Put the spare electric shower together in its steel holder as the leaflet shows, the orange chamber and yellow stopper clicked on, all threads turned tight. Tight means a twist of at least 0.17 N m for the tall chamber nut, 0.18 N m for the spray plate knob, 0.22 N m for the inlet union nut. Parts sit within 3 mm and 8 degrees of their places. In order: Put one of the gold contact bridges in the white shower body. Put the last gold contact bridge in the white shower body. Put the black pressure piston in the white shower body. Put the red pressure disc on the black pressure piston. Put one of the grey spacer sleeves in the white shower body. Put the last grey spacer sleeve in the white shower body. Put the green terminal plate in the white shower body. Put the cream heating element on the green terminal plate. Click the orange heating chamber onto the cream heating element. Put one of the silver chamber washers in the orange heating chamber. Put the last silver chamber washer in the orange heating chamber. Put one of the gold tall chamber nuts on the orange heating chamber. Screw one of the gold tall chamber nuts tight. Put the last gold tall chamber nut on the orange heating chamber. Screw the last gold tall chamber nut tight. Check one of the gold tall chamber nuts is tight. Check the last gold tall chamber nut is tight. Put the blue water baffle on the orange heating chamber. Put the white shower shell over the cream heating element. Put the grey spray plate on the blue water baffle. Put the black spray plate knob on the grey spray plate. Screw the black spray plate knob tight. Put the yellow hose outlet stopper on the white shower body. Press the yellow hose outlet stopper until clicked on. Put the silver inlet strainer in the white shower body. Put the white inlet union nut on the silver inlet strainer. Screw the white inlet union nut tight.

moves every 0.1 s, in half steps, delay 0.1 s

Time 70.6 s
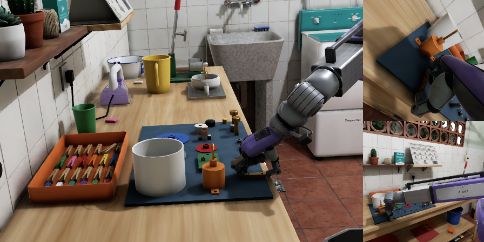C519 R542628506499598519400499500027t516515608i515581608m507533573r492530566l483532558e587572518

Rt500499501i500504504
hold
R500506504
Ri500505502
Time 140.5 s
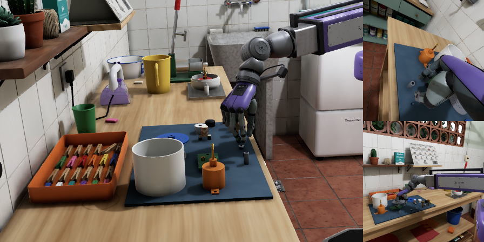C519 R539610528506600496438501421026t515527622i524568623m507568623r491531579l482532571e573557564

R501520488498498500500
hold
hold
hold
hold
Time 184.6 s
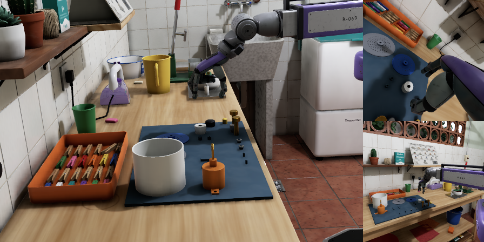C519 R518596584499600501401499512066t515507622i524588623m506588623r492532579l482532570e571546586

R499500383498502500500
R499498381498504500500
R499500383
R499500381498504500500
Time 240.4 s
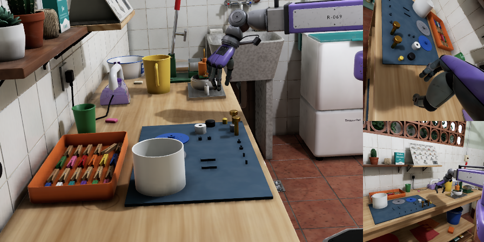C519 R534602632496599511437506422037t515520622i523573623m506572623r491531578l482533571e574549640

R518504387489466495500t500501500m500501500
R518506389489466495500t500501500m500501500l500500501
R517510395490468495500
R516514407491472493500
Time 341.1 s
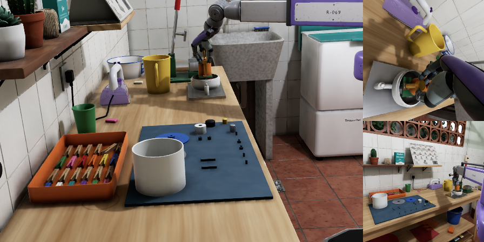C519 R522594712518596522410507542021t514529622i523566622m506564622r492528567l483531557e560543679

R506498499500400500500i500498500
R506498499500396502500t500503499i500497500
R506498499498396502500
R506498501498394502500i500497500
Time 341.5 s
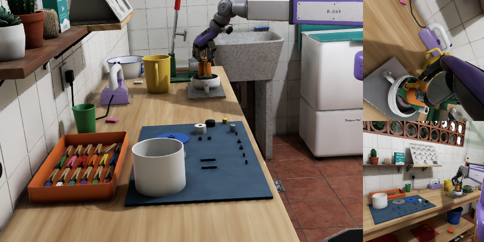C519 R522594712500596529403508475020t515530621i523565623m506564622r492528567l483531557e567543692

R504498500498396500500
R504498502498398500500t501503500i501500500r499503511l499502513
R504498502498414500500t501509498i499497499m500496499r499503509l499501511
R502498502498440500500t502516495i499494498m500493497r500501502l500501505
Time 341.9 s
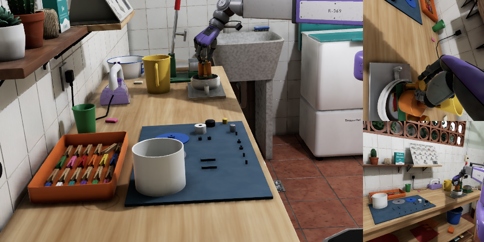C519 R522593712484596524434508425020t515530622i524565623m506564622r492529573l483531564e565542704

R500500498498484500500t501517494i498492498m499492497r500499496l501500496
R500500498498526500500t500517494i499491498l502500496
R498500496498566500500r500499496l501500496
R496500496500590498500r500499496l501500496
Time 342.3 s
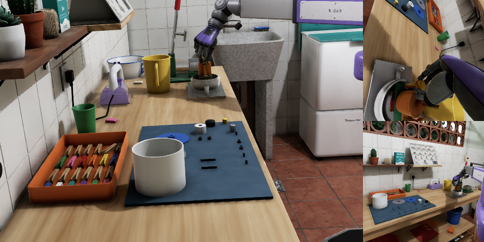C519 R522594712484596524432507427016t515532621i524564623m505562622r492529572l483531562e565543706

R494500495500602500500t501514495i499493498r500499496
R494500497502604500500t502516494i498492498r500499496l500500497
R494500499502606500500r500500496l500500498
R494500499502606500500r500500496
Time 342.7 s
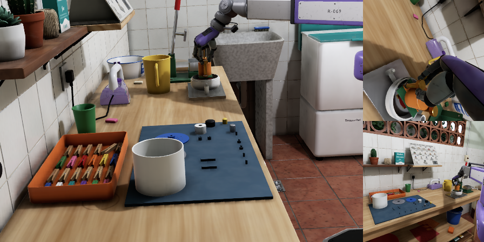C519 R522594712501596528403507479016t514531621i524563622m505562622r492528568l483531558e567543694

R494500501502604500500
R496498504502600500500t502513496i499494499m501495499
R496498504502584500500t501504499i500498500m500498500r500501500
R498498502504560500500t500499500i500501500m499500500r500500501
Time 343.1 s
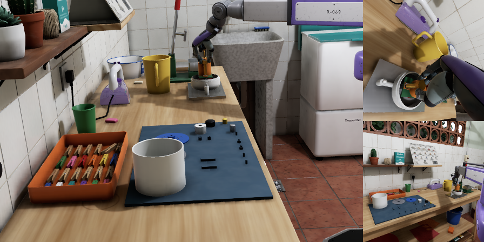C519 R522593712519596519414507550017t515530622i524564623m506562622r492528566l483531557e559542678

R500500500502516498500m499501500
R502500498502474498500
R504500498500436500500
R504500496500412500500
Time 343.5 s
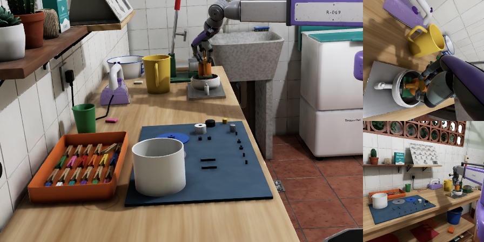C519 R522594712519596521413507548020t514529622i524565623m505563622r492528567l483531557e558543677

R506498499500398500500
R506498499500394500500
R506498501498396502500
R506498501498396502500
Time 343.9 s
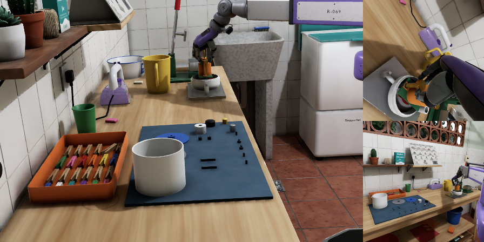C519 R522594712501596529403508475020t514529622i524565623m505564623r492528567l483531557e567543692

R506498501498396502500t500502499m501500499
R504498500498398500500t501501500i500501500m502499500r499503511l499501513
R504498502498414500500t501500500m501496500
R502498502498438500500t500503499i500499500m500499500
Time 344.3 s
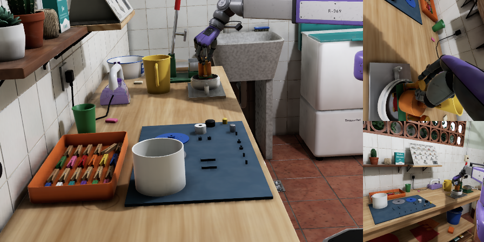C519 R522594712482596523439508421021t515529622i524566623m506563623r491530576l482531567e564543707

R502500500498484500500t501511497i499496499m500497498r500500499l500500501
R500500498498526498500t501516495i499493499m500495497r500499496l501499496
R498498496498566498500t500511497i499495499m500496498l502499496
R496498496500590500500t502512496i499494499m500495498r500499496l502500496
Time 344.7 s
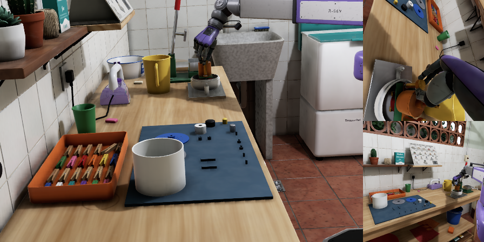C519 R522594712483596523438507422017t514531621i523565623m506563622r491530575l483531566e563543708

R496498496502602500500t502514496m500494498r500499496l501500496
R496498496502604500500t503516494i499492498m499493497r500499496l501499496
R494498497502604500500i499493498r500499496l500499496
R494498499502606502500t503516494i499491498m499492497r500499496
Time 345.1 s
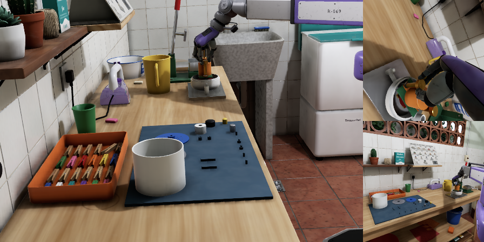C519 R522594712504596527401508487017t514532621i523565623m506562622r491529571l484530560e567543690

R494498499502604502500r500499496l500500498
R494498501502602500500t502513496i499494499m500495498
R496498502504586500500t501504499i500498500m500499500r500500501l500500501
R496498502504562500500t500499500i500501500m500501500
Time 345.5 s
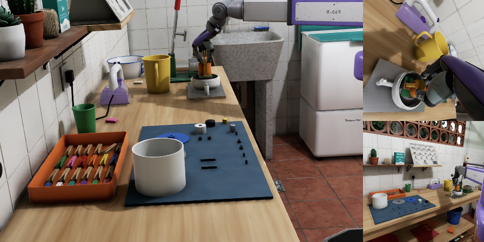C519 R522594712519596520411508545017t514531621i524564623m505562622r492528568l483530558e561543680

R498498500502516500500r500501502
R500500498502474500500m500501500
R502500496500434500500
R504500496500410500500i500499500
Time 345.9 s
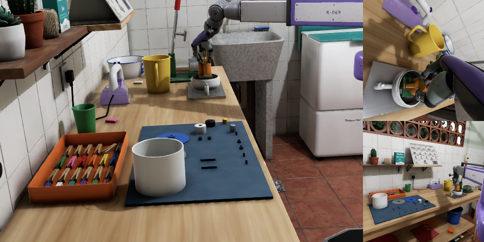C519 R522594712518596522410507542020t514529622i524565623m505563622r492529570l483530560e560543679

R506498499500398500500
R506498499500398500500t500503500
R506498501498398502500t500503499
R506498501498396502500i499498499
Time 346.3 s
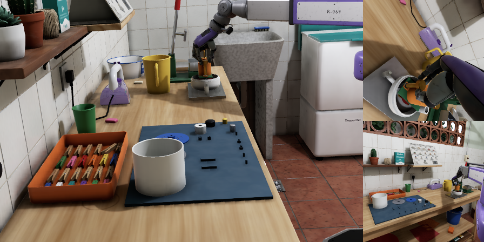C519 R522594712501596529403508476020t515529622i524565623m505564622r492529570l483530560e567543692

R504498500498394502500t500503499m500499499
R504498500498398500500
R504498502498414500500i500498500
R502498502498436500500
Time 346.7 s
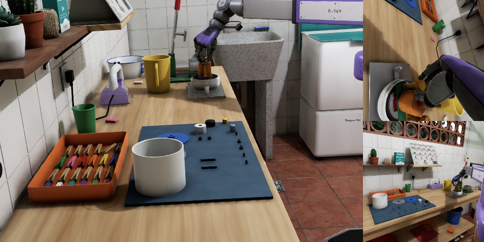C519 R522594712482596523439508421020t515530621i523565622m505563621r492529570l483530560e564543707

R502498500498464500500i500497500
Rt499504499
hold
Ri500497499
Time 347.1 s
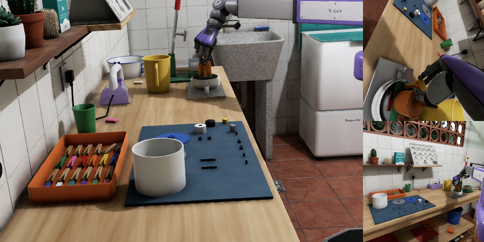C519 R522594712478596519452507412019t514530621i523565623m505563621r492529570l483530560e561543711

hold
Rt501505499m501502501r500502507l499502511
Rt501509498i499495499m501499500r500501504l500502508
Rt502512496i499494499m501497499r500500497l500501501
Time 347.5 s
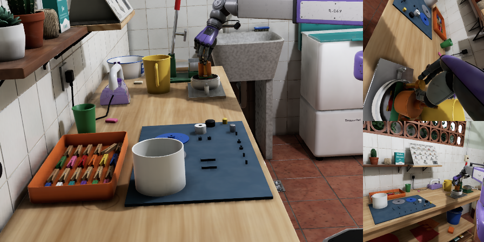C519 R522594712479596519452507412019t515531621i524565623m506564622r492530575l483531567e561543711

Rt501509497m500497499r500499496l501499496
R500498496500510500500t501511497i499493499m500497499r500499496l501499496
R500498496500530500500r500499496l501500496
R498498496500556500500r500499496l501500497
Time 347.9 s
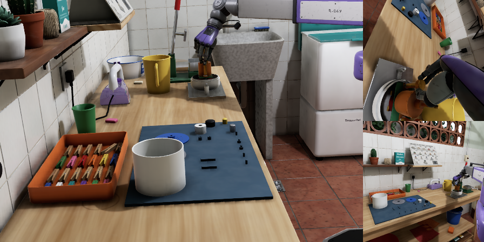C519 R522594712480596520445507417018t514531621i524564623m506563622r492529571l483530562e563543710

R496500496500580500500t503512496m500497499r500499496l501500497
R496500496502596500500t503513495i499493498m500496498r500499496l500500498
R494500497502602500500t503515494i499492498m500495498r500500496
R494498497502604500500t504517494i499491498m499494498l500501499
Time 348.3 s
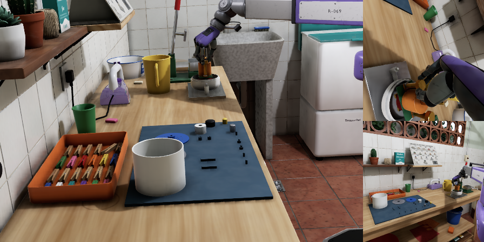C519 R522594712494596527411507454017t514531621i524564623m506563621r492528567l483530558e567543700

R494498499502604500500r500500497
R496498500502604500500r500501497
R494500499502604500500
R496498502504594500500t501508497i499495499m500498499r500500499
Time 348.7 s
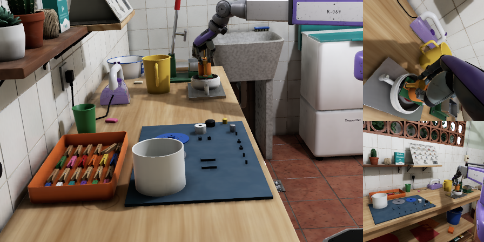C519 R522594712513596524403508522016t515532621i524564623m505562621r492529564l483531557e565543685

R496498502504576500500t500499500i500499500m501500500r500499501
Ri500501500m500501500
R500498500502494498500m500501500
R502500496500450498500t501501500i500501500
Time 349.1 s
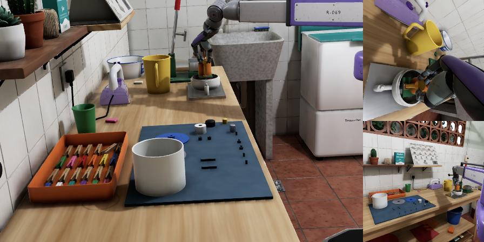C519 R522594712521596519418507557020t514529622i524565623m506563621r492528565l483531557e557543677

R504500496500420500500
R506500497500404500500
R506498499500396500500t500502499
R504498500500394502500
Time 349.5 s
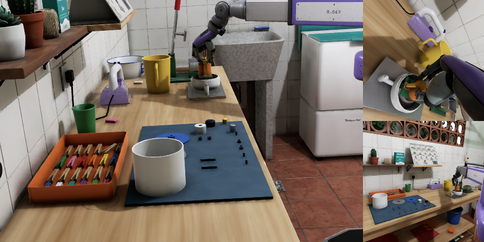C519 R522594712508596528400508501021t515529622i524566623m506564622r492528565l483531557e566543686

R506498501498396502500
R506498501498396502500
R504498502498396500500
R504498502498406500500t501502500i499498500m501502501r499503512l499501514
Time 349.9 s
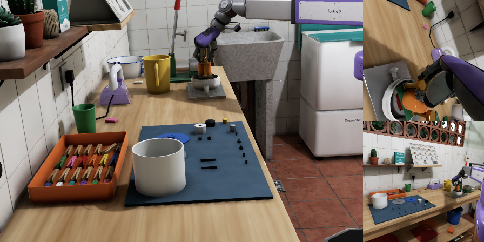C519 R522594712488596527423508436020t515529621i524566623m506564622r492528565l483531557e566543702

R504498502498424500500t501508498i499494499m500498500r499503510l499501512
R502498500t502515495i498491498m500495498r499502503l500500505
R500498498498506500500t501517494i499490497m500493497r500499496l501500496
R498500496498548500500i499490498m500494498r500499496l502500496
